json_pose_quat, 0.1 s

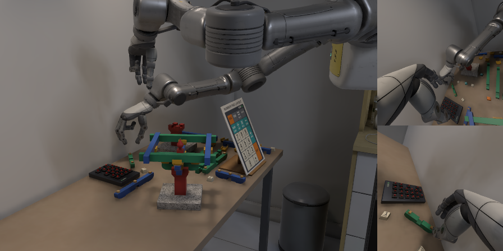R 790 29 857, 11 6 -99, 85 50 12, 30, tips 15 28 134, 26 74 136, 7 73 135, -11 43 72. L 661 186 1103, 0 1 -100, -62 79 1, 67, tips 12 -9 134, 26 -92 135, 7 -92 135, -11 -43 71. Base. Camera 266 1170 1288, 25 -92 -29, -97 -26 0
{"right": {"position": [0.790, 0.029, 0.857], "rotation": [0.033, 0.495, 0.867, 0.053], "gripper": 0.030, "thumb": [0.015, 0.028, 0.134], "index": [0.026, 0.074, 0.136], "middle": [0.007, 0.073, 0.135], "ring": [-0.011, 0.043, 0.072]}, "left": {"position": [0.661, 0.186, 1.103], "rotation": [0.001, 0.327, -0.945, -0.003], "gripper": 0.067, "thumb": [0.012, -0.009, 0.134], "index": [0.026, -0.092, 0.135], "middle": [0.007, -0.092, 0.135], "ring": [-0.011, -0.043, 0.071]}, "base": [0.000, 0.000, 0.000]}

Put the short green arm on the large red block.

{"right": {"position": [0.796, 0.032, 0.832], "rotation": [0.035, 0.503, 0.862, 0.057], "index": [0.026, 0.073, 0.135], "ring": [-0.011, 0.044, 0.071]}, "left": {"position": [0.661, 0.185, 1.103], "thumb": [0.012, -0.010, 0.134], "index": [0.025, -0.092, 0.135]}}
